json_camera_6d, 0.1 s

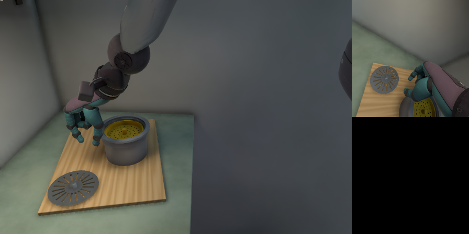R -202 51 578, -2 87 50, -95 -17 25, 13, tips 15 28 125, 15 66 125, 6 44 71, -10 40 63, -22 40 58. Base. Camera 1262, 0 -87 -49
{"arm": {"position": [-0.202, 0.051, 0.578], "rotation": [-0.306, 0.472, -0.827, -0.952, -0.170, 0.255], "gripper": 0.013, "thumb": [0.015, 0.028, 0.125], "index": [0.015, 0.066, 0.125], "middle": [0.006, 0.044, 0.071], "ring": [-0.010, 0.040, 0.063], "little": [-0.022, 0.040, 0.058]}, "base": [0.000, 0.000, 0.000]}

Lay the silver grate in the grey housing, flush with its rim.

{"arm": {"position": [-0.230, 0.099, 0.559], "rotation": [-0.305, 0.468, -0.829, -0.952, -0.167, 0.256], "gripper": 0.012, "thumb": [0.015, 0.028, 0.125], "index": [0.015, 0.066, 0.125], "middle": [0.006, 0.044, 0.073], "ring": [-0.010, 0.040, 0.065], "little": [-0.021, 0.039, 0.059]}, "base": [0.000, 0.000, 0.000]}
